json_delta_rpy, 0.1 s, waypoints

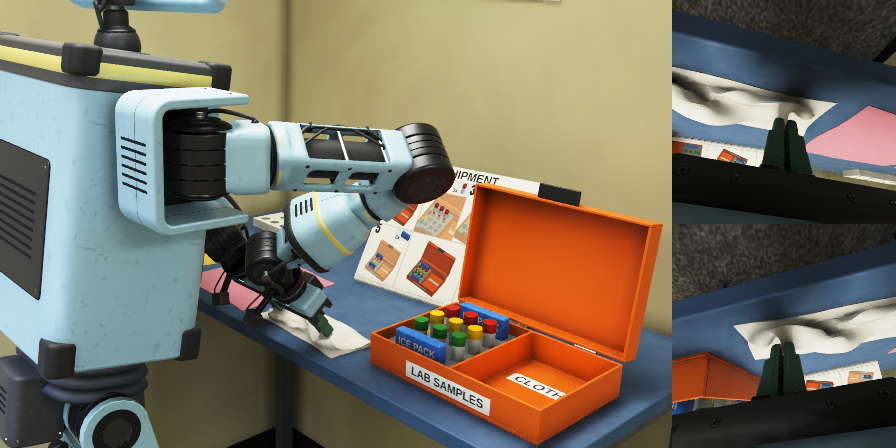R 330 -138 38, 63 1 -78, -1 100 0, 2. L 337 14 38, 63 2 -77, -2 100 1, 3. Base. Camera -541 -1171 636, 63 73 -28, 76 -65 2

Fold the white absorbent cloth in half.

{"right": {"position": {"x": 7.2, "y": -0.7, "z": 7.4}, "rotation": {"roll": 0.1, "pitch": -0.9, "yaw": 0.0}}, "left": {"position": {"x": 7.0, "y": 0.0, "z": 8.5}, "rotation": {"roll": 0.3, "pitch": -1.1, "yaw": 0.0}, "grip": 0.03}, "base": {"forward": -0.3, "left": 0.2, "turn_left": 0.0}}
